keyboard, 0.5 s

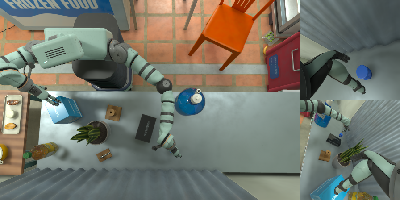R -483 843 124, 0 100 0, 71 0 -70, 81, tips 13 -10 103, 18 89 104, 4 90 105. L 125 1104 -171, 0 100 0, -69 0 72, 81, tips 12 9 104, 18 -88 104, 4 -89 106. Base. Camera 1941, -1 99 12, 100 1 0

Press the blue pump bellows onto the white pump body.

L> d10 f40 s10 q17
